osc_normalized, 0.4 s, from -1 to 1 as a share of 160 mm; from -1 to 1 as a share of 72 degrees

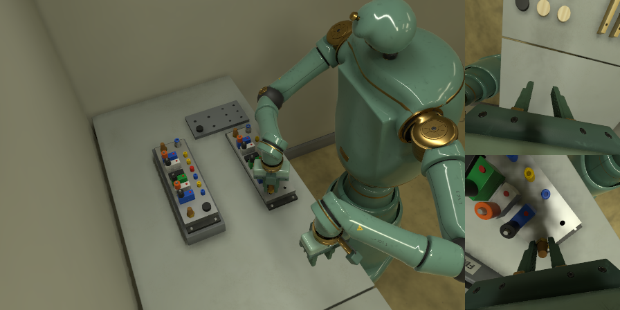R 434 36 858, 0 0 -100, -92 40 0, 24. L 424 367 982, 0 0 -100, 99 11 0, 36. Camera 722 759 1920, -15 -64 -75, -96 28 -5

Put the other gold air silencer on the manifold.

[0.000, -0.002, -0.026, 0.000, 0.000, 0.000, 1.00, 0.000, 0.000, 0.000, 0.000, 0.000, 0.000, 0.35]
